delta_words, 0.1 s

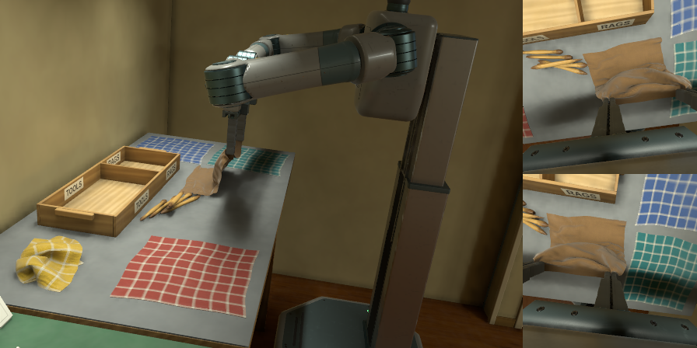R -27 457 1641, 0 100 0, 14 0 99, 2. L -51 458 1479, 0 100 0, 14 0 99, 2. Base. Camera 604, 3 34 94, 99 -10 0

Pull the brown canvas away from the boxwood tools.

R right 36 down 34 near 5 tipaway 0 close 2 L right 37 down 33 near 5 tipaway 0 open 3 B500500500
